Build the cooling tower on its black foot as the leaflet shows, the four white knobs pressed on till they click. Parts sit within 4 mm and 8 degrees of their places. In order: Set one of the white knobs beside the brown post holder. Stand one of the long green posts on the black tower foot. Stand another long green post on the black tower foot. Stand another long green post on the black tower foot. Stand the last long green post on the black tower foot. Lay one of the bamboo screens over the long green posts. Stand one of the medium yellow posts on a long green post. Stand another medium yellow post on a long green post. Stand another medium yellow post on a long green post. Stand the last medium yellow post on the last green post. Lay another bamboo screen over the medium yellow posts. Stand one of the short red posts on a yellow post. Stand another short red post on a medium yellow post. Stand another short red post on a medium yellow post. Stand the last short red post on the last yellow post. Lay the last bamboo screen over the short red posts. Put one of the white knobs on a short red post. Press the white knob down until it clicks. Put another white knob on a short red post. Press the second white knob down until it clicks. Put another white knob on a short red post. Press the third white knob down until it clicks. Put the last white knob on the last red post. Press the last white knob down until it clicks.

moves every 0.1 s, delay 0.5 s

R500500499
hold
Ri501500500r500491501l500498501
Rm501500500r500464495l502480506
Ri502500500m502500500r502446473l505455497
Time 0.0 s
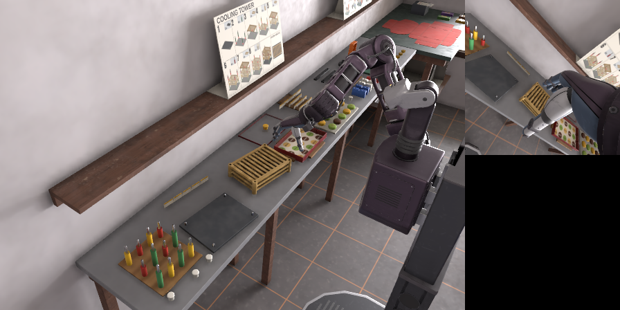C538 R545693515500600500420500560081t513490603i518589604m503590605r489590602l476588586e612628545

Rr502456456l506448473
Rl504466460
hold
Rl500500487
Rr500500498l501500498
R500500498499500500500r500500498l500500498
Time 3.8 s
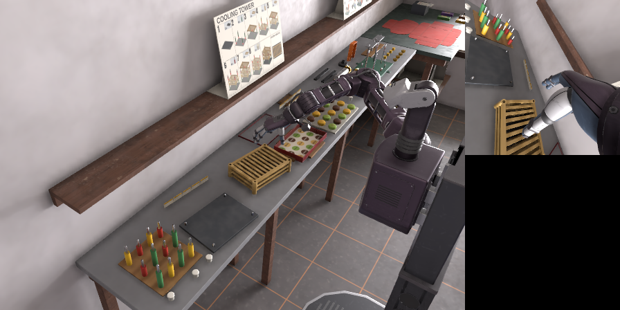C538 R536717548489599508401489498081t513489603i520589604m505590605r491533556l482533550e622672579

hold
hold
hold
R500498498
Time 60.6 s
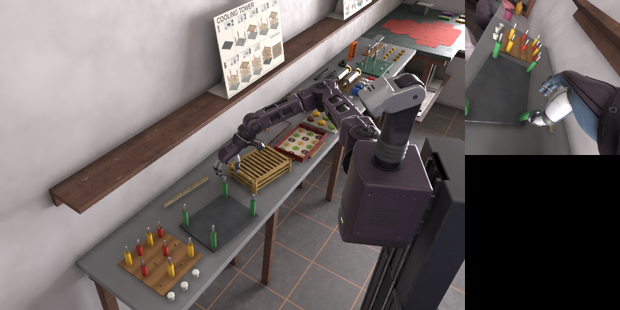C538 R499736531500600497408499460046t513510605i520569605m505569606r491534555l481534549e581668549

R538507541502486500500
R533514534502488500500
R523519523501491500500
R512519512501495499500
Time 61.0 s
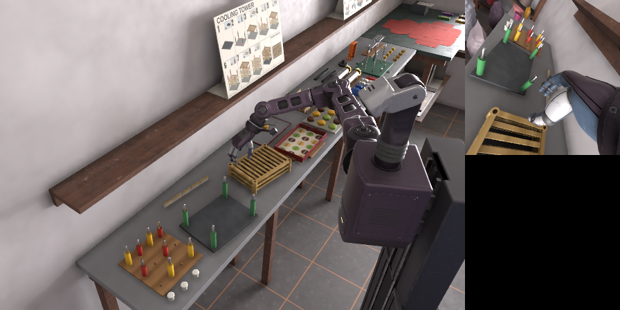C538 R512736551500600498413499451046t513510605i520569605m505569606r491534555l481534549e590668550

R504515504
R501510500
R500505499
hold
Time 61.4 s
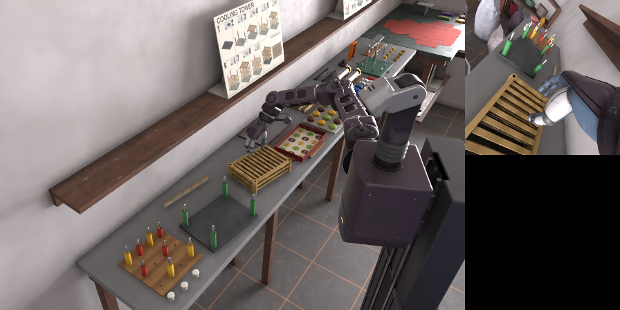C538 R526739568499600500423499437046t513510605i520569605m505569606r491534555l481534549e592668550

hold
hold
hold
hold
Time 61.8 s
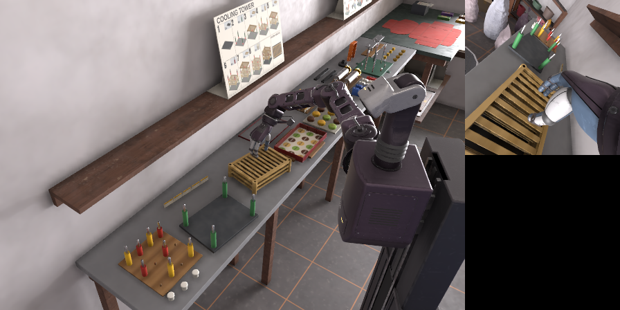C538 R529745571500600500426500433046t513510605i520569605m505569606r491534555l481534549e589671550

hold
R500499498
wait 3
R500510498
R500519498500499500500
R500525498
R500523498500499501500
R500520498
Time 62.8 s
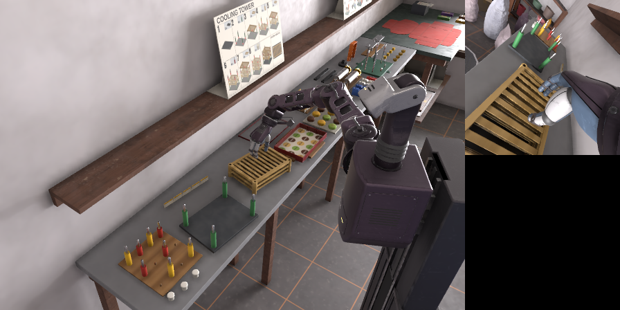C538 R529745571500600500426500433046t513510605i520569605m505569606r491534555l481534549e588671550

R501515498
R501508499
hold
Rm501501500
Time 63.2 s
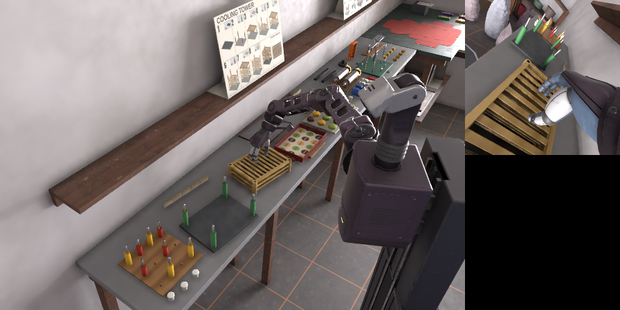C538 R529752571500600500426500432046t513510605i520569605m505569606r491534555l481534549e585673549

hold
hold
Rm500502500
R500499499i500499500m500501500l501499501
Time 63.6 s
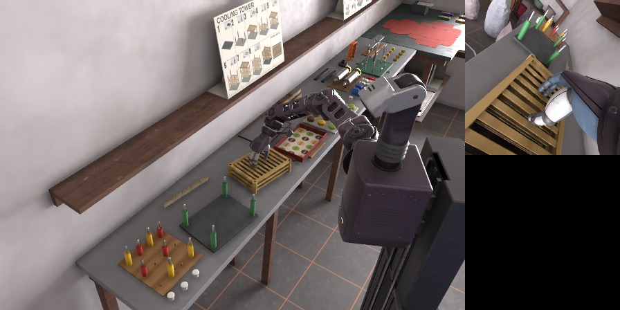C538 R529757571499600500426499432046t513510605i520569605m505568605r491534555l481534549e583677549

Rt500508499i499496499m500496499l501499500
R499499499499500500500i499496500r500500499l501500499
Rr500500498
R500500498t500508499i500496500m500496500l500500498
Rl500500499
Rt501507499i500496499m500497500r500500499
Rt501507500i500496500m500496500
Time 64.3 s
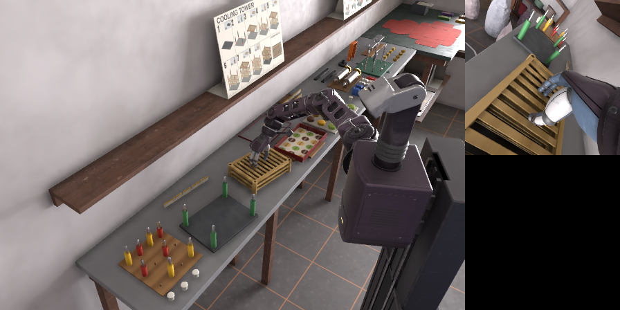C538 R529757571499600500426500432044t513511604i520568605m505568605r491534555l482533550e583677549

Rt501508500i500496500r500500499l500500499
Rt501510499m500495499r500500499
Rt501511498i500496499m500494499r500501498
hold
Rt501513497i500495499m500493498l501501499
Rt501515497r500500499
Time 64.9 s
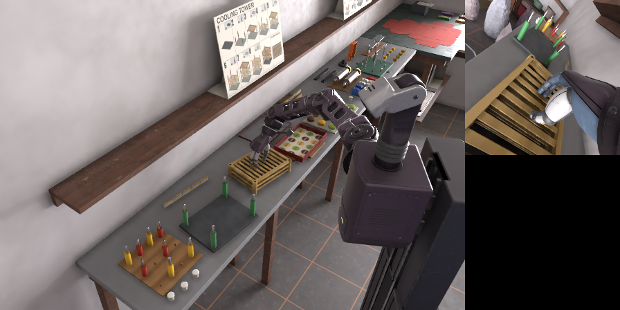C538 R529756571499600499426499433036t512515604i520563605m505565605r491534553l482533548e582677549

R500501498
R500500498t501517496i499493499m499492498r500500499l500500499
Rt502518496m499491498e501505500
R500499498t502519496i499492499m500490498r500500499l500500499
R500498499t502521495
R500497499t502522494i499491498m500489497r500501499
R500493499
R500487498t503524494i499489498m499488497r500501499l500501499
R497477494t503525493m499487496r500500499
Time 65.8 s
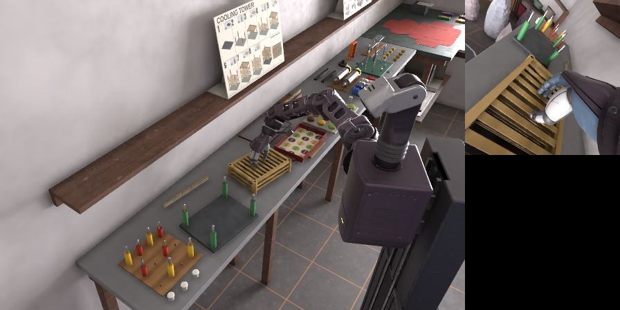C538 R529756571499600499426499432036t512515604i519563605m505565605r492535550l482534545e583677549

R492467488
R484464477500499500500t504527491i499488497m499486495r500500499l500500499
R476468466
R470475458500498500500
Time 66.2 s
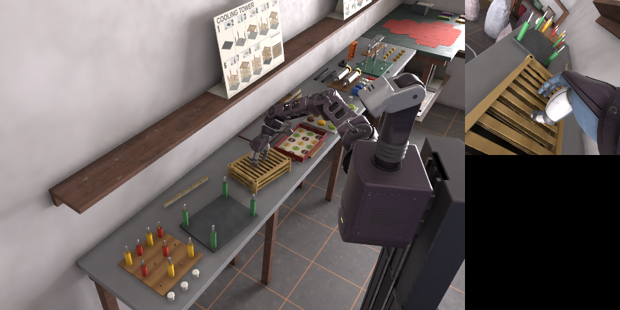C538 R529756571499600499426499432036t511516604i520563605m506565605r492536549l482534545e584677549

R468479456
R467482455500498500500
R467483454
R467485453500499500500
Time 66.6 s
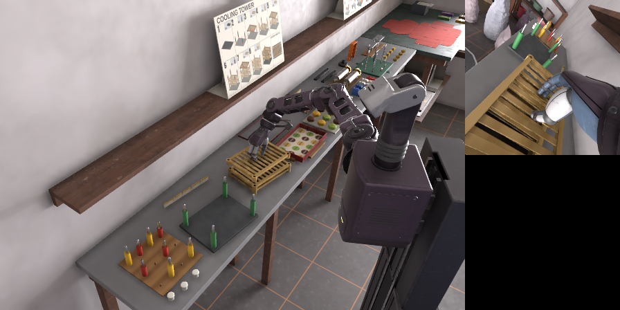C538 R527745567499600500426499432035t511516604i519563605m505565605r492536548l482535544e589671550

R466486452500499500500
R467488453500498500500
R467490453
R466491453500498500500e468502494
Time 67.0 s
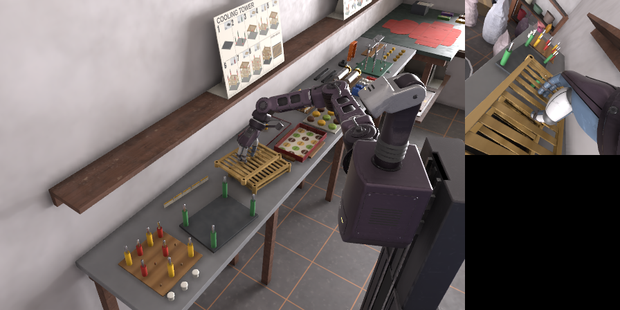C538 R515737552500600500428500431035t511516604i519563605m505565605r492536548l482535543e588670550

R466493453e465501492
R468497455500498500500
R472502459
R479507469
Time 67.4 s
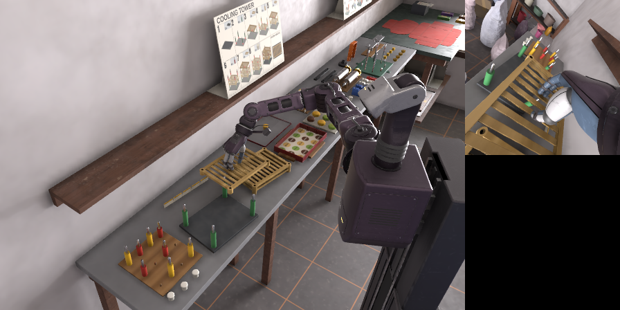C538 R502732534500600500429500429035t511516604i519563605m505565605r492536548l482535543e581671549

R488511482
R496512492
R500509498
R501505499
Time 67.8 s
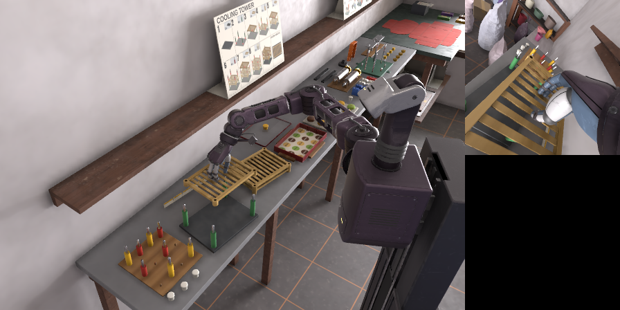C538 R489730517500600500431500428035t511516604i519563605m505565605r492536548l482535543e567672546

hold
hold
hold
hold
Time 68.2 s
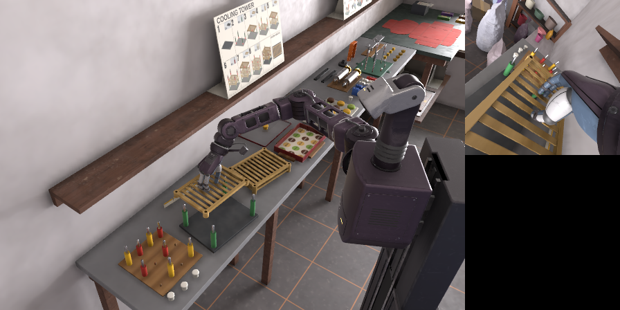C538 R483733509500600500431500427035t511516604i519563605m505565605r492536548l482535543e560674543

hold
hold
R501499499
hold
hold
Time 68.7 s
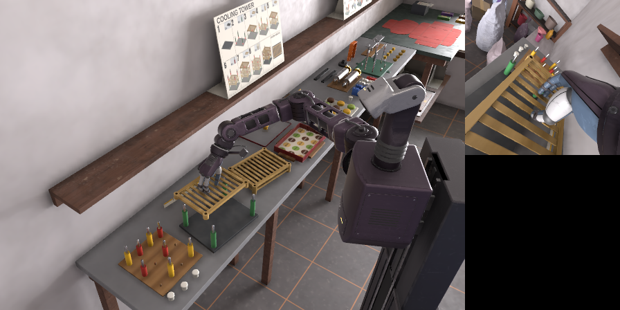C538 R483735509500600500431500427035t511516604i519563605m505565605r492536548l482535543e559675543

R508500493
R514500487499501501500
R518501483
R516501484499502501500
R511503489
R505505494
R502506498
R500506499
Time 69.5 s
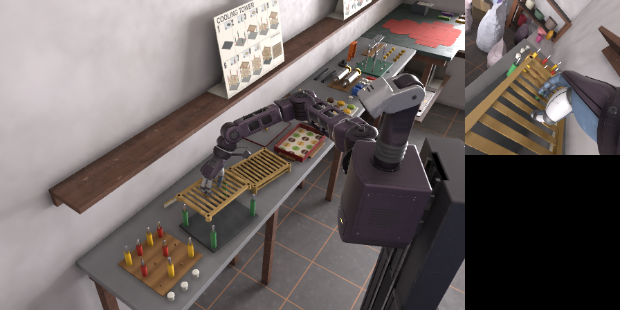C538 R486735506499600500431499428035t511516604i519563605m505565605r492536548l482535543e561675544

R500505499
R501506499
R501508499
R501510499
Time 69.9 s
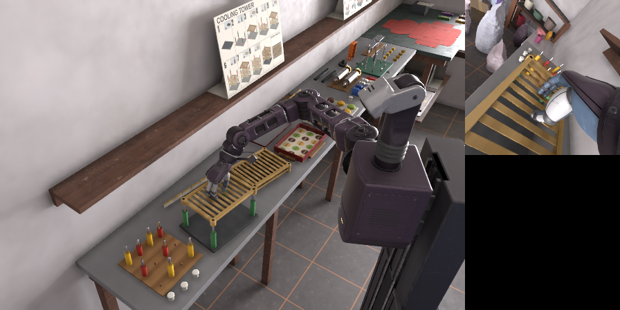C538 R490737503499600499430499429035t511516604i519563605m505565605r492536548l482535543e564675545

R500512499
R500513499
R501512499
R501509498
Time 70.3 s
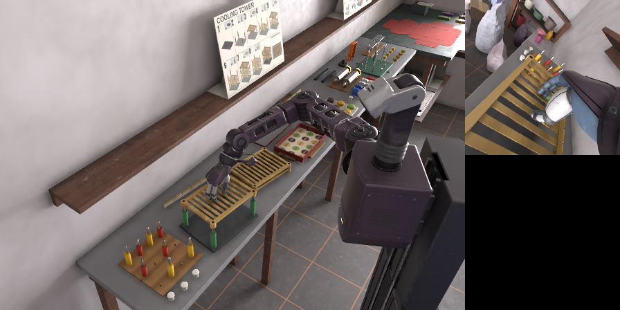C538 R490739503499600499430499429035t511516604i519563605m505565605r492536548l482535543e564676544

Re497499499
hold
hold
hold
